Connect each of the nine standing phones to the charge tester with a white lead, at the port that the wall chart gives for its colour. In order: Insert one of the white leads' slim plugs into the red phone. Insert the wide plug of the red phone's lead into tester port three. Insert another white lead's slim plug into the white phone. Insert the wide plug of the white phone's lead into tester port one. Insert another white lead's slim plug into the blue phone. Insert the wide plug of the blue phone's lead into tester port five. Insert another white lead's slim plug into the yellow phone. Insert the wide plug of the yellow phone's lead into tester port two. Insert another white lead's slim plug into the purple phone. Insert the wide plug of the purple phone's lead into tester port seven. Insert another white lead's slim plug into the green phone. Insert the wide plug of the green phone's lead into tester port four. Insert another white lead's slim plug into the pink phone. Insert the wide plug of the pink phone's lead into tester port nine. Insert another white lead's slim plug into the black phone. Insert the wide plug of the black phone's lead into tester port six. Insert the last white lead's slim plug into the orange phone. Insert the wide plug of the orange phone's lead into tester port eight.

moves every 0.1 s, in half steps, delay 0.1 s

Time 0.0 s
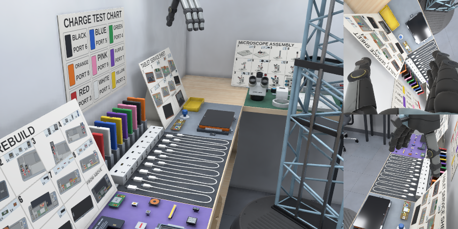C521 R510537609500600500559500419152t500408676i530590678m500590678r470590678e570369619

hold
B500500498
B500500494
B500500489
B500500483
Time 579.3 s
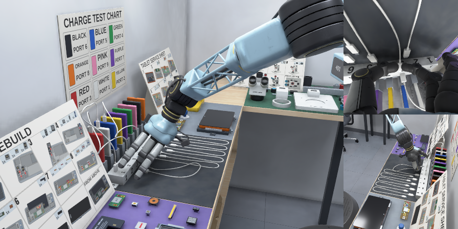C521 R477638493449586496474480406005t500483658i530608668m500511660r470609669e572518419

R503500501i500493504r500492505
R508502498i500493504r500492504
R508502498
Ri500494503r500496502
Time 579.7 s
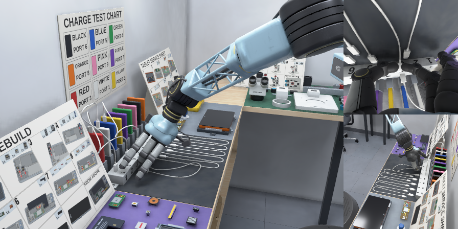C521 R478638493449586495474480406005t500483658i530600673m500511660r470599674e572518418

Rr500496501
R498502501
R498504501
Re500506500
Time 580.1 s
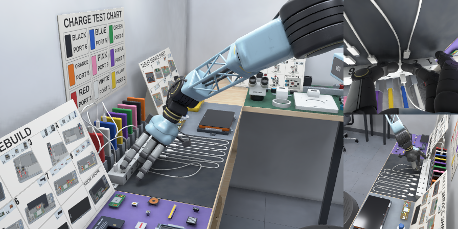C521 R477638493449586496474480406005t500483658i530596675m500511660r470594676e573518418

hold
R500498500
hold
hold
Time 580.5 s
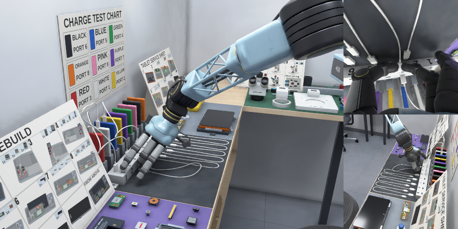C521 R477638493450586496474480406005t500483658i530596675m500511660r470594676e573519418

hold
Rt500502499m500496498
Rt500500501m500499500
Rt500499500m500501500
hold
Rt500498500m500502500
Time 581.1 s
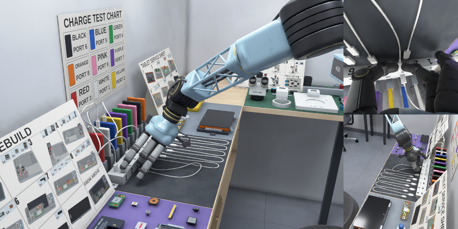C521 R477638493450586496474480406005t500483658i530596675m500511660r470594676e573519418

Rt500498500i500502499m500503500r500502499
Rt500495500i500512494m500507500r500512494
Rt500493500i500517491m500510500r500516491
Ri500516490m500508500r500521488
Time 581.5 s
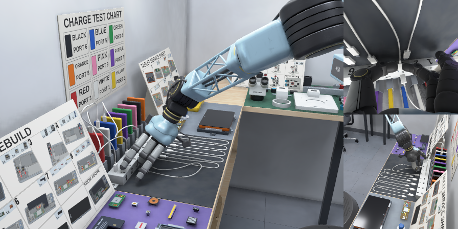C521 R477638493450586496474480406011t500480658i530598674m500514660r470597675e573519418

Rt500497500i500515489
Ri500513491r500510493
Ri500508494r500509493
Ri500506496
